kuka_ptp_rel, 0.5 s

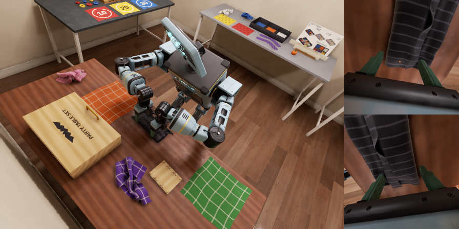R joints 122 25 -82 104 89 -98 -6, 488 -74 51, 0 -1 -100, 100 -9 0, 81. L joints 120 24 -79 101 87 -99 -19, 501 73 53, 0 -1 -100, -100 9 0, 81. Torso joints 277. Base. Camera 1048 412 1005, -58 -29 -76, -63 75 19

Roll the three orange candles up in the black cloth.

R: PTP_REL {A1 -0.39, A2 0.07, A3 -0.15, A4 0.00, A5 -0.43, A6 0.34, A7 -0.05}
R: GRIP(95.9)
L: PTP_REL {A1 -0.43, A2 0.03, A3 -0.22, A4 0.12, A5 -0.46, A6 0.32, A7 0.02}
L: GRIP(95.9)
